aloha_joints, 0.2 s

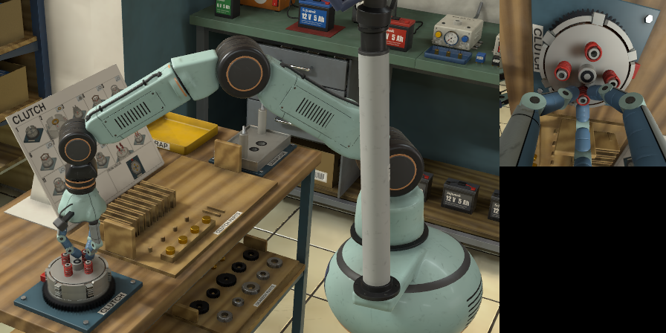R joints -37 45 70 -5 59 58, 489 371 97, 0 0 -100, 95 -32 0, 13, tips 0 -14 147, 13 7 146, -13 8 146. Torso joints 293. Base. Camera -476 1502 1049, 41 -79 -46, -88 -47 3
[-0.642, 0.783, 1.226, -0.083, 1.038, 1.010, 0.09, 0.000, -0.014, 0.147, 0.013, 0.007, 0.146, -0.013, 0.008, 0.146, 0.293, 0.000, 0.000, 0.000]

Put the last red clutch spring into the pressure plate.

[-0.642, 0.782, 1.228, -0.083, 1.037, 1.009, 0.13, 0.000, -0.017, 0.147, 0.016, 0.008, 0.146, -0.016, 0.010, 0.146, 0.293, 0.000, 0.000, 0.000]
